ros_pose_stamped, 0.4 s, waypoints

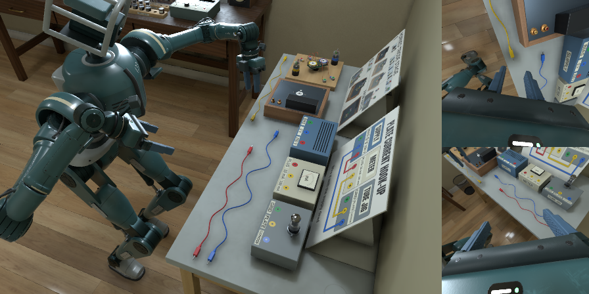R 338 -173 269, 53 56 -63, 78 -61 12, 110. L 434 330 141, 18 -17 -97, 86 -44 24, 38. Base. Camera 797 -803 964, -29 66 -69, 92 39 -2
right_pose: {position: {x: 0.3380, y: -0.1725, z: 0.2687}, orientation: {x: -0.801, y: -0.420, z: -0.405, w: 0.136}}
right_gripper: {position: 0.1100}
left_pose: {position: {x: 0.4336, y: 0.3302, z: 0.1414}, orientation: {x: 0.849, y: 0.513, z: 0.032, w: 0.120}}
left_gripper: {position: 0.0384}
base: {forward: 0.0000, left: 0.0000, turn_left: 0.000}

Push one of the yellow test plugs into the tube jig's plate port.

left_pose: {position: {x: 0.4403, y: 0.3437, z: 0.0797}, orientation: {x: 0.714, y: 0.676, z: -0.050, w: 0.174}}
base: {forward: -0.0002, left: -0.0001, turn_left: 0.000}
